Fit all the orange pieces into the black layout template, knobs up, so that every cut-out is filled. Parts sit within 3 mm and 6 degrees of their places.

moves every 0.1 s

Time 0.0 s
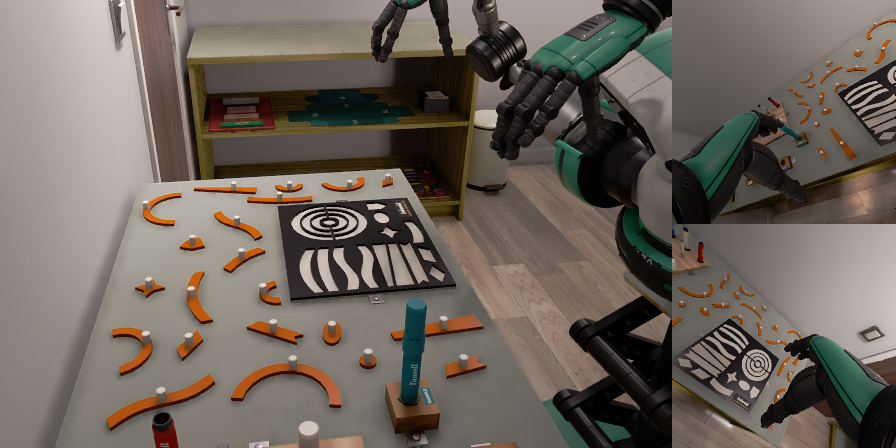C528 R537556505501600500403501475096t515488623i521606624m504606625r487607622l472604602e585569564 L563557408500600500596500527096t515512623i521394624m504394625r487393622l472396602e629560361

hold
R502495500e494502497 L502495501e489505501
R504487500500500501500e487500492 L504486501500500501500e476509503
R503480500e488494492 L503480500e479501504
R501482500e495488495 L501482500e491491503
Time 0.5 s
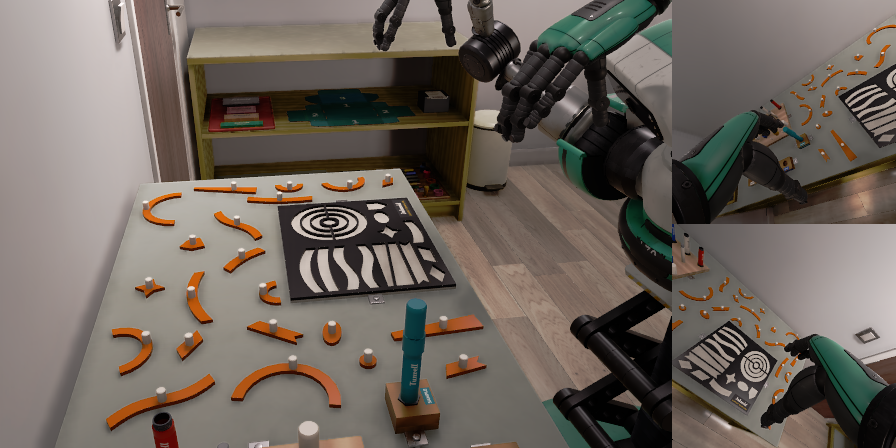C528 R538550506500600500403500475096t515488623i521606624m504606625r487607622l472604602e582568561 L563551408499600500596501527096t515512623i521394624m504394625r487393622l472396602e623562362

R499490500e498490498 L499490500e498491502
R497500499500500499500 L497500500500500499500
L495504499
R497502499 L497502499
hold
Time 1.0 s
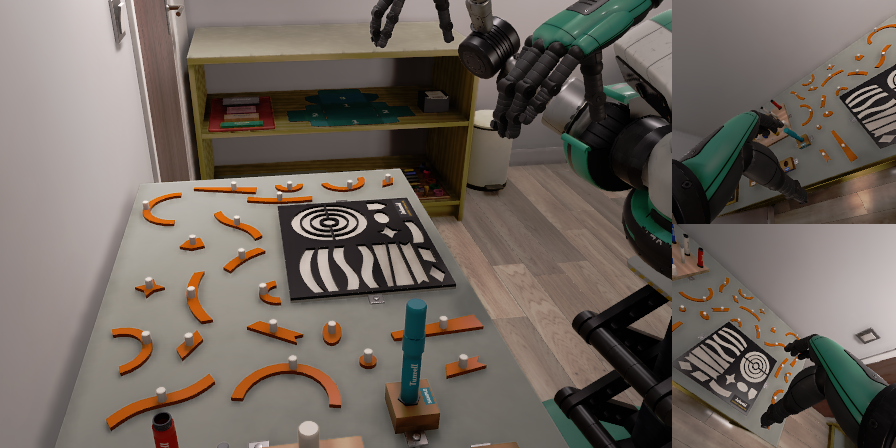C528 R537550505501600500403501475096t515488623i521606624m504606625r487607622l472604602e581566561 L562551408500600500596500527096t515512623i521394624m504394625r487393622l472396602e622560363

hold
hold
B503495499
B508487496
B516475493
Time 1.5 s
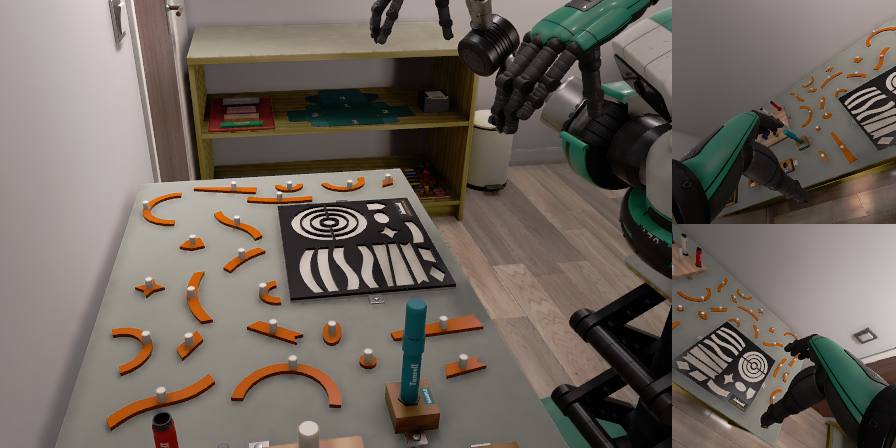C528 R536549508500600500403500475096t515488623i521606624m504606625r487607622l472604602e580566563 L561550410499600501597501526096t515512623i521394624m504394625r487393622l472396602e620560365

B522465489
B528455487
B532449485
B535444484
B536442483
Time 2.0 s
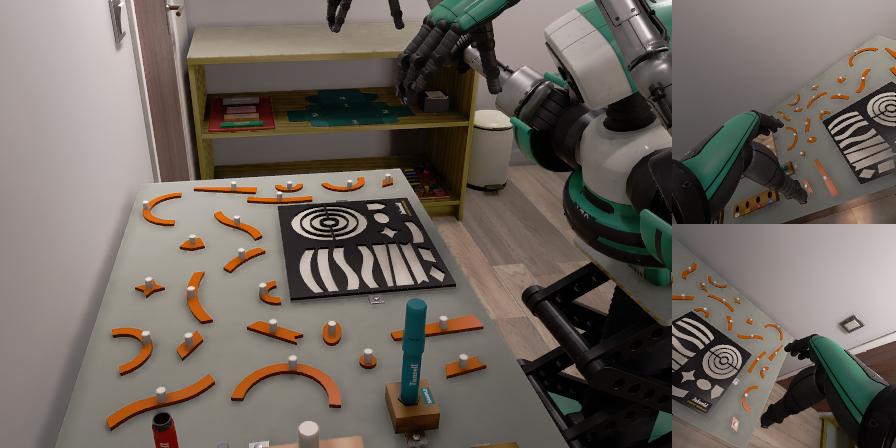C528 R516550535501600500402501480096t515488623i521606624m504606625r487607622l472604602e565566585 L536550437499600501598500521096t515512623i521394624m504394625r487393622l472396602e596560385

B536441483
B535443484
B533447485
B529454486
B524462489
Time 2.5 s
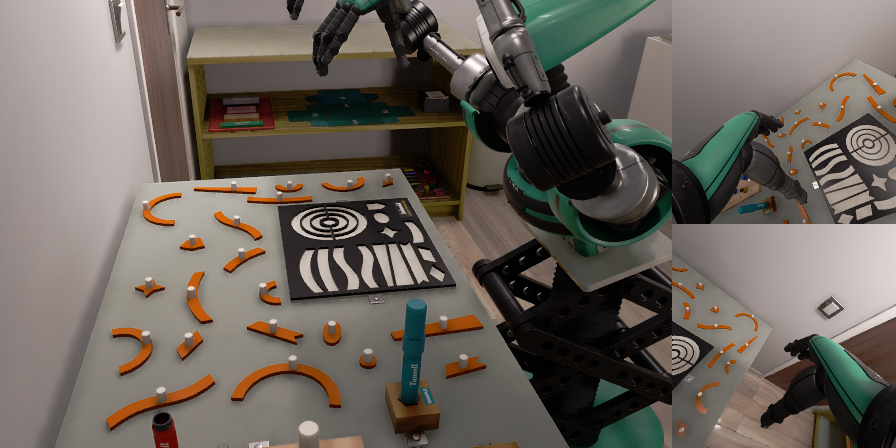C528 R497550566501600500401501485096t515488623i521606624m504606625r487607622l472604602e548566613 L511550467500600500599500516096t515512623i521394624m504394625r487393622l472396602e568560412

B517472492
B511483495
hold
hold
hold
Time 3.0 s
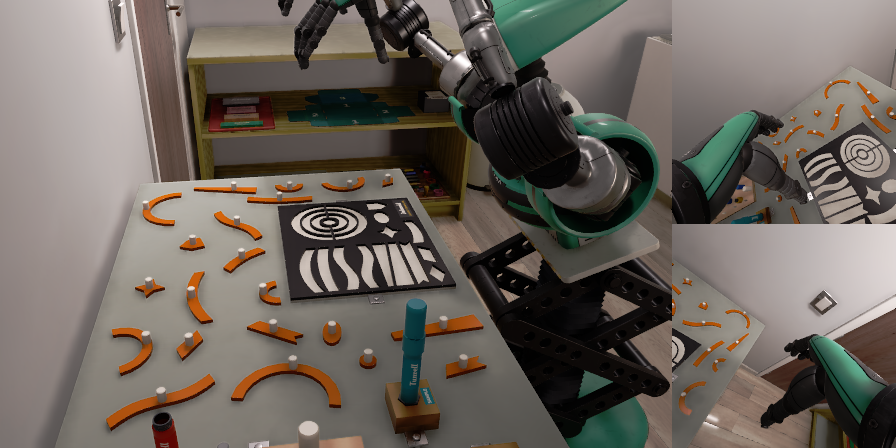C528 R493550572501600500401501487096t515488623i521606624m504606625r487607622l472604602e544566622 L507550472500600500599500515096t515512623i521394624m504394625r487393622l472396602e560560420

hold
hold
hold
hold
hold
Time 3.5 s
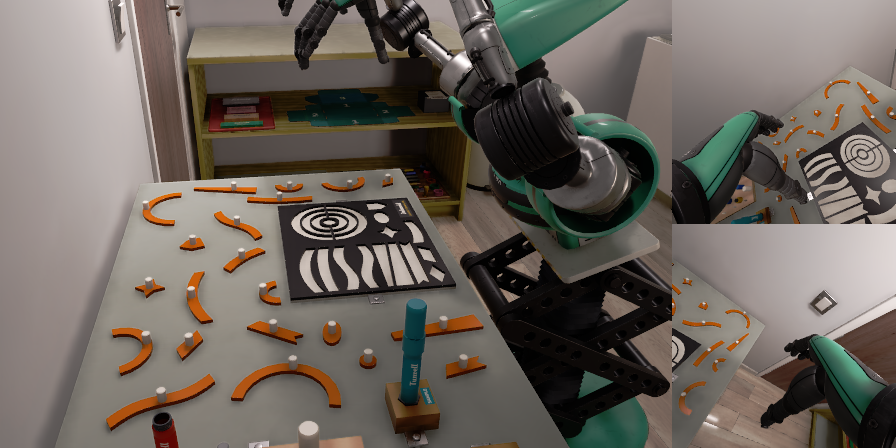C528 R493550572501600500401501487096t515488623i521606624m504606625r487607622l472604602e544566621 L507550473500600500599500515096t515512623i521394624m504394625r487393622l472396602e560560420

hold
hold
hold
Rm500497500
Ri498500500m500480498r500487501l500497502
Ri496500500m500453483r500460494l502476507
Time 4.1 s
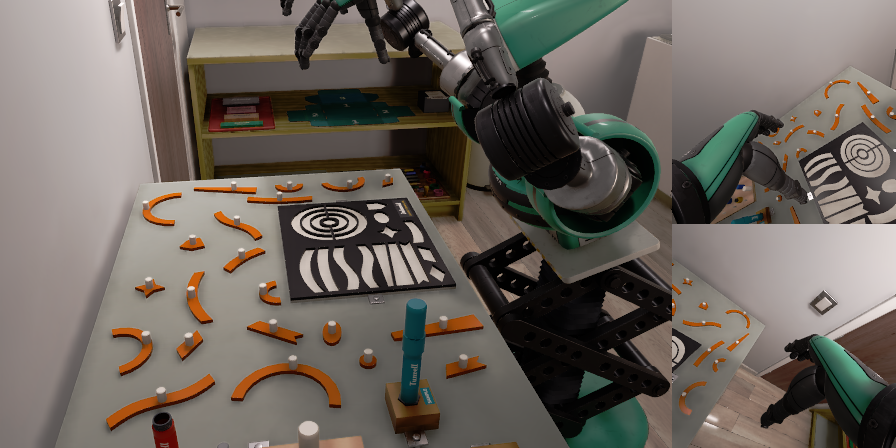C528 R493550572501600500401501487096t515488623i521606624m504600625r487604622l472604603e544566621 L507550473500600500599500515096t515512623i521394624m504394625r487393622l472396602e560560420

Ri495500500m502445459r502439468l506444494
Rm503461454r503450451l507440465
Ri498500500m502485468r502476457l504463454
Rr501495479l501491465
Rm500500496
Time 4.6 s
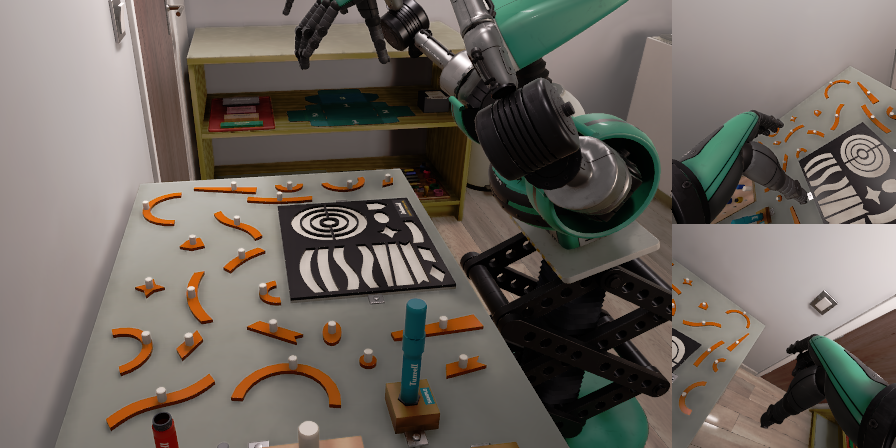C528 R493550572501600500401501487071t515488623i515605624m506543575r490539571l478538563e544566621 L507550473500600500599500515096t515512623i521394624m504394625r487393622l472396602e560560420

Rt500501500i500499500r500501494l501501495
R496504497499501500500t500506501i500493501r500501495
R489510493498502500500t500511501i500489501e502500502
R479519487497504500500t500515501i500486501e499501500
R470526481496506501500t500513500i500486500
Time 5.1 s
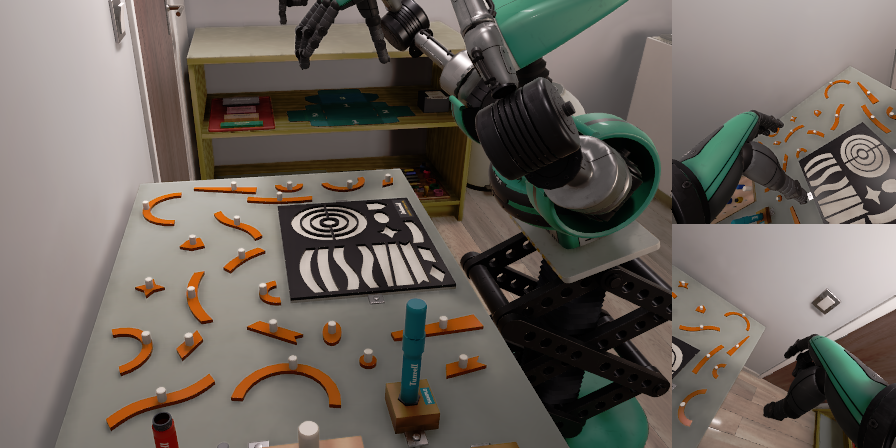C528 R488555568501600497400500490051t515501624i516591625m506544574r490540566l479539560e544567622 L507550473499600500599500515096t515512623i521394624m504394625r487393622l472396602e560560420

R463533476494508501500t500512500i500487500
R460536474494509501500t500513500i500488500
R459536473494508502500t500514500i500488500
R460536474494508502500t500511500i500488500
R460535474493508502500t500509500i500495500
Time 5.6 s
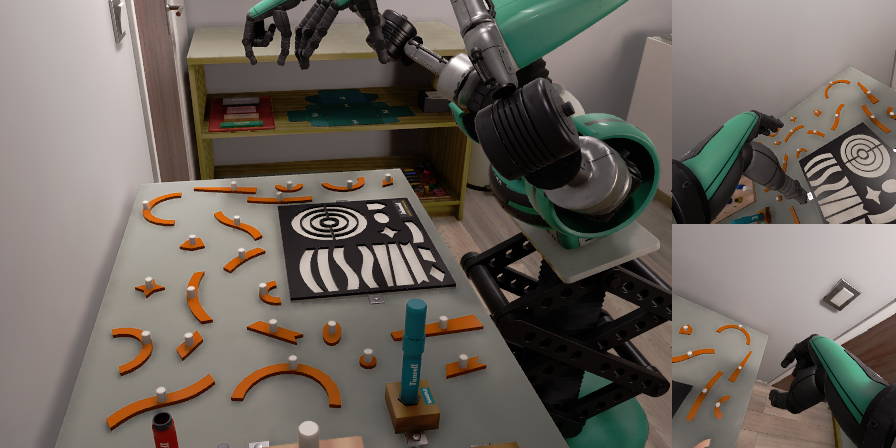C528 R467572555498599487400498505023t515520624i516572625m506544574r490540566l479539560e536572617 L507550473499600500599500515096t515512623i521394624m504394625r487393622l472396602e560560420

R459536474493509502500t500507500i500496500
R459536473494509503500t500502500i500497500
R459536473494509503500i500499500
R460535473494509504500t501510498i501489498m500500498r500500498l500500499
R460536474494509504500t500501500i499500500m500499500r500500499l500501500
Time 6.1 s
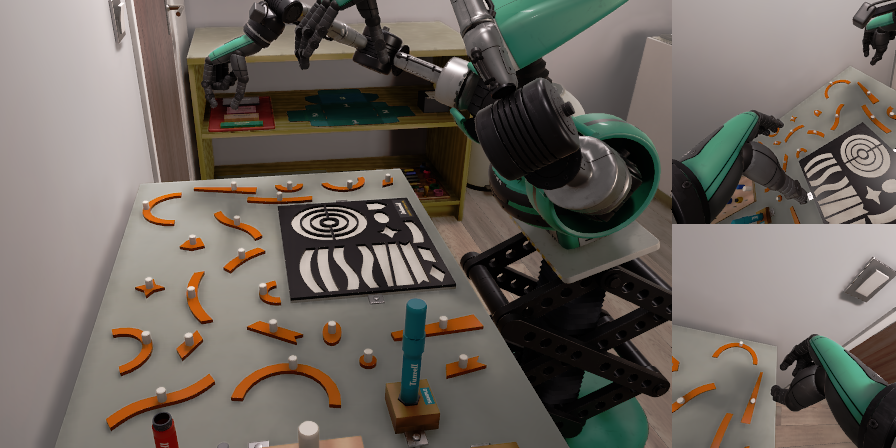C528 R447591541491597478402496520011t516528624i516565625m506544573r490540565l479539559e528578607 L507550473499600500599500515096t515512623i521394624m504394625r487393622l472396602e560560420

R459535474494509504500t500509498i500491498m500500499r500500499l500500499
R459535474494509503500t499496501i499504501m500500501r500500501l500500501
R459535473495509504500
R459535473495509504500
R460534474495508505500
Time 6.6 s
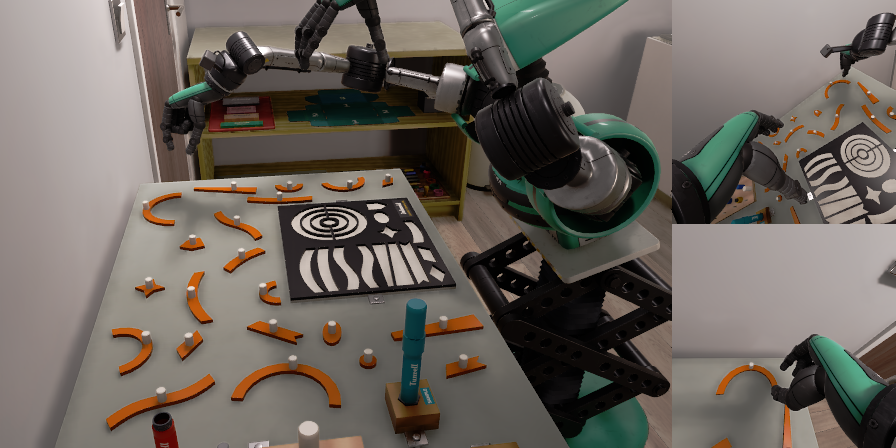C528 R426609527483594471407494535015t515526624i515567625m506544574r490540566l479539560e520585590 L507550473499600500599500515096t515512623i521394624m504394625r487393622l472396602e560560420

R462533475495508505500
R468528479496507504500
R475522484496506503500
R483517489497504503500
R488515493498503503500
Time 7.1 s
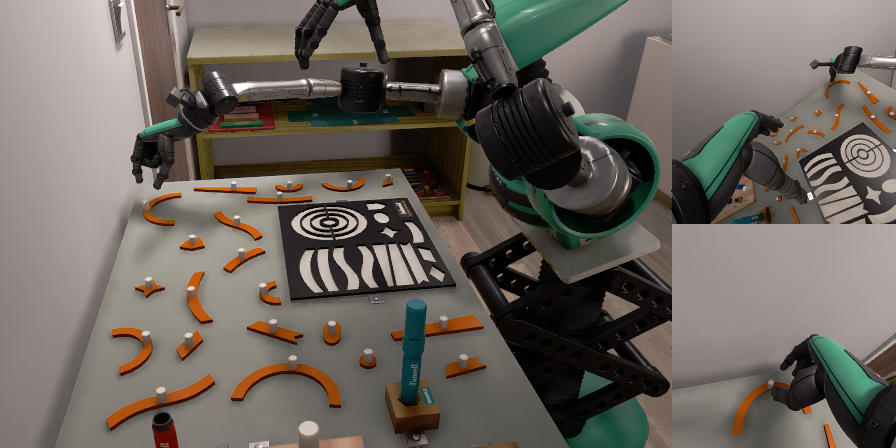C528 R412622518476591467411492544015t515525625i515568625m506544574r490540566l479539560e517591571 L507550473499600500599500515096t515512623i521394624m504394625r487393622l472396602e560560420

R493511496
R496508498
R498505499500501500500
R499503500
R500501500
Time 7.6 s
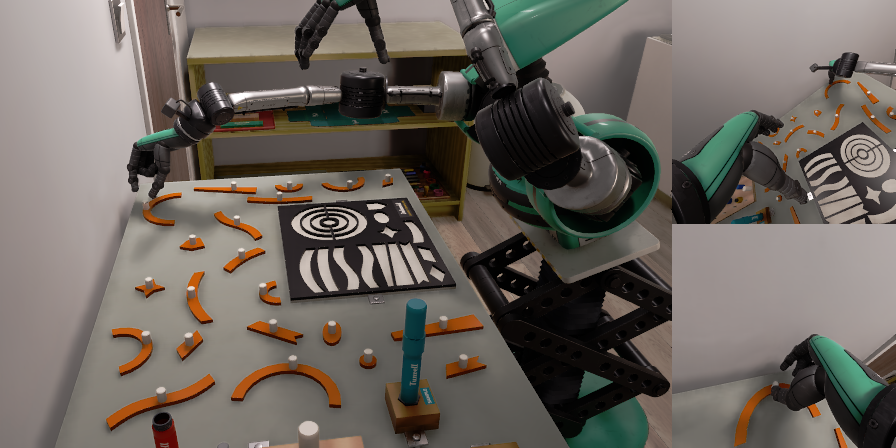C528 R410625517474591467411492546015t515525625i515568625m506544574r490540566l479539560e517593567 L507550473500600500599500515096t515512623i521394624m504394625r487393622l472396602e560560420

R501501499
hold
hold
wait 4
R501498500
hold
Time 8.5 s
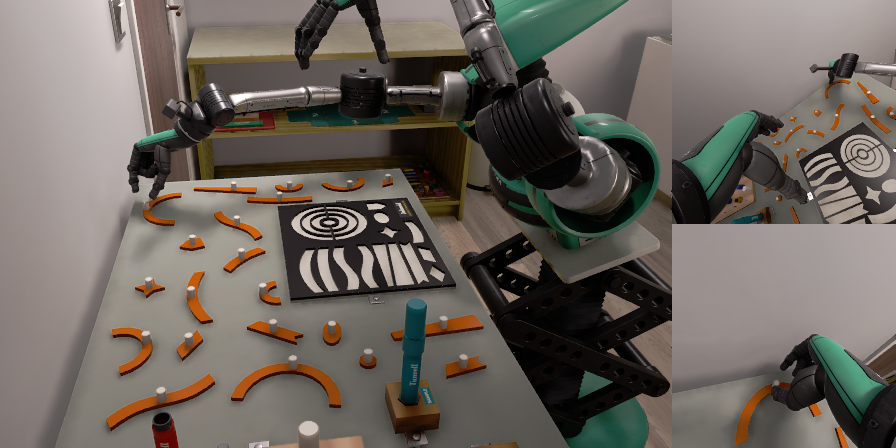C528 R411625517474591467411492546015t515525625i515568625m506544574r490540566l479539560e517593567 L507550473500600500599500515096t515512623i521394624m504394625r487393622l472396602e560560420

hold
R500500501
hold
R500502500t500505500i500496500
R501510499t500506500i500495500
R502516498t500506500i500495500
R501516499t500505500i500494500
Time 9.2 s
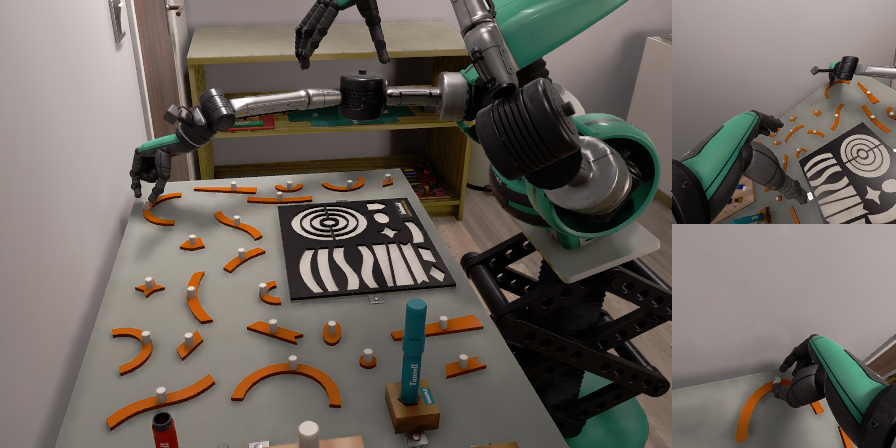C528 R411629517474591467411492546008t515531625i515563626m506543574r490540566l479539560e517594568 L507550473499600500599500515096t515512623i521394624m504394625r487393622l472396602e560560420

R500510500t500505500i500495500
Rt500505500i501494500
Rt500505500i501494500
Rt500501499i500498499
Rt501505498i501494498m500500499r500500499l500500499
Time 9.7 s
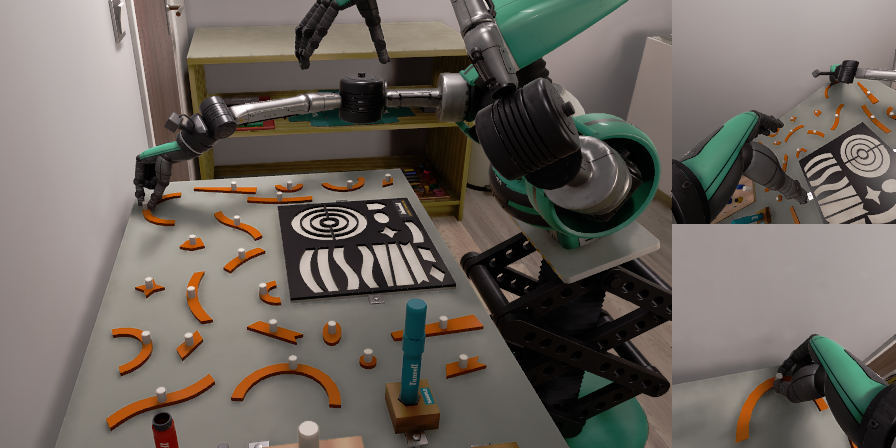C528 R411631517474591467412491546001t515535625i516558626m506543574r490540566l479539560e517595568 L507550473499600500599500515096t515512623i521394624m504394625r487393622l472396602e560560420

Rt501508497i501493497m500500497r500500497l501500497
hold
Ri501493498m500500497r500500497l501500497
Rm500500497r500500497l500500498
Rm500500497r500500497l500500498
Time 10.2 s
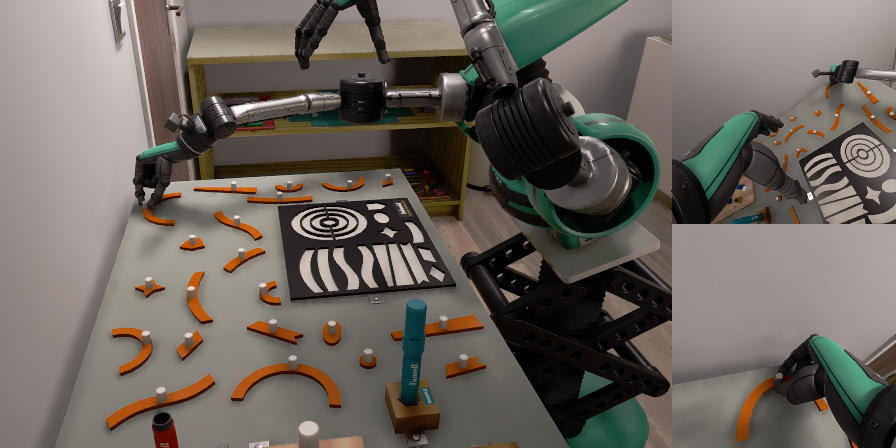C528 R411632517474591467412491546000t515535624i516557626m506544570r490540562l479539556e517595568 L507550473500600500599500515096t515512623i521394624m504394625r487393622l472396602e560560420

Rm500500497r500500497l500500498
hold
Rm500500497r500501498l500501498
hold
R501492500
R501483500m500501498r500501499l500501499
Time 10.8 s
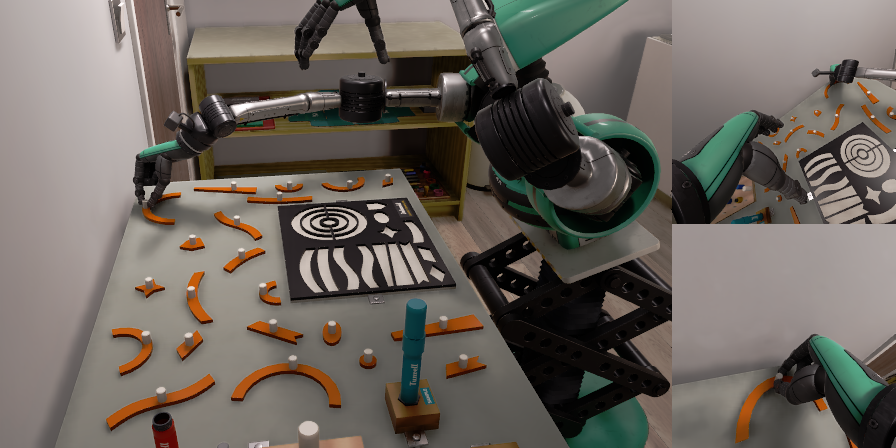C528 R411630517474591467412491546000t515535624i516557626m507544565r490541559l478540553e517595568 L507550473500600500599500515096t515512623i521394624m504394625r487393622l472396602e560560420

R512475497
R529473493
R545479490500499500500
R555489488500499499500
R561497487
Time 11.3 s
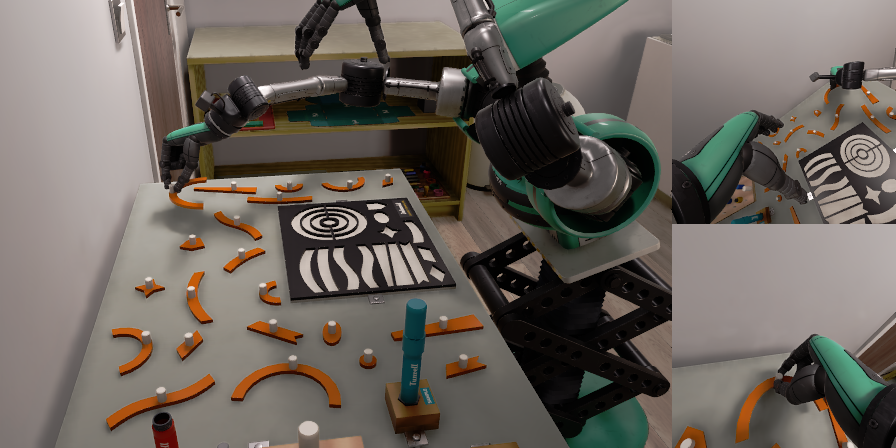C528 R429620513474591467411491545001t515535624i516557626m507545564r490541558l478541552e518590581 L507550473500600501599500515096t515512623i521394624m504394625r487393622l472396602e560560420

R562500486
R562501486500499498500e505494522
R561501486
R562500486
R562500485500499499500
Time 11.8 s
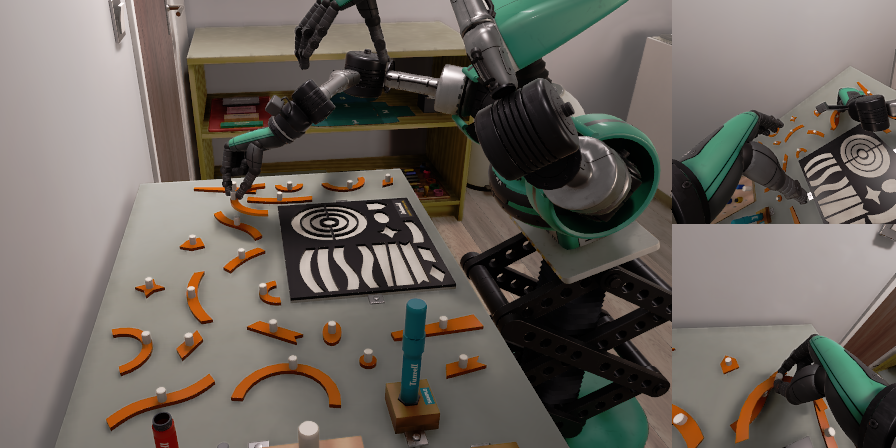C528 R459620506474591467411491545001t515535624i516557626m507545564r490541558l478541552e520588591 L507550473500600501599500515096t515512623i521394624m504394625r487393622l472396602e560560420

R561500486
R560501486
R552506488
R541512491501499498500
R525515495
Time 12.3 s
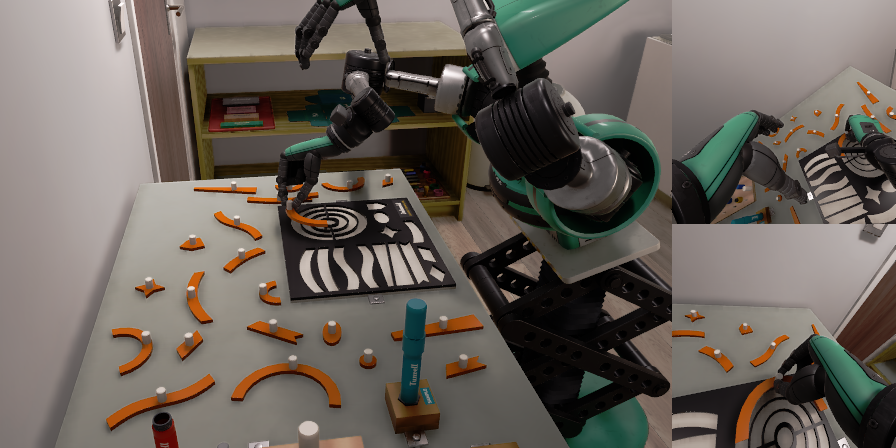C528 R484623500475591467411491544001t515535624i516557626m507545564r490541558l478541552e519588590 L507550473500600501599500515096t515512623i521394624m504394625r487393622l472396602e560560420

R511514497
R502509499
R500505500
R500502500
R501502500
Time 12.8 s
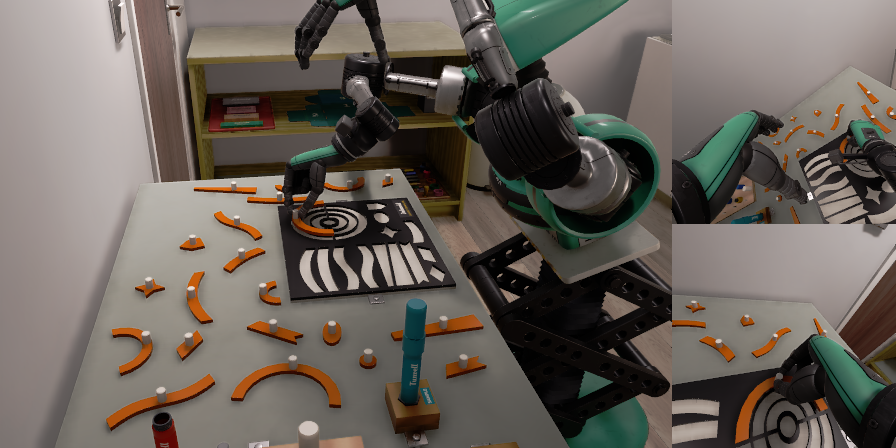C528 R485626500475591467410492544001t515535624i516557626m507545564r490541558l478541552e519589590 L507550473500600500599500515096t515512623i521394624m504394625r487393622l472396602e560560420

hold
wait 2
R500500500
R499502501501501500500
R499504502
R500504501
